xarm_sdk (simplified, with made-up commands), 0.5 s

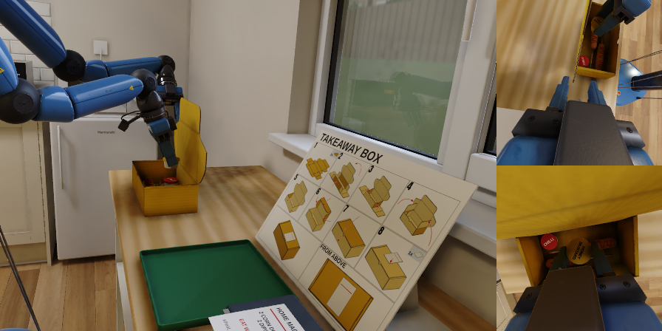R 583 13 121, 34 0 -94, 2 -100 1, 45. L 624 229 196, -1 -64 -77, -100 -2 2, 39. Base. Camera 373 -1097 417, 37 89 -26, 93 -36 7
right.set_servo_cartesian([582.9, 13.2, 121.1, 179.7, -19.9, 1.2])
right.set_gripper_position(410)
left.set_servo_cartesian([624.1, 229.5, 196.3, 178.3, -39.9, -87.8])
left.set_gripper_position(350)
base.move(0.0, 0.0, 0.0)

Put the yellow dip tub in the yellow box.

right.set_servo_cartesian([606.0, 43.1, 41.4, 179.9, -20.0, 1.2])
right.set_gripper_position(366)
left.set_servo_cartesian([624.0, 229.4, 196.4, 178.3, -39.9, -87.8])
base.move(-0.2, 0.0, 0.0)
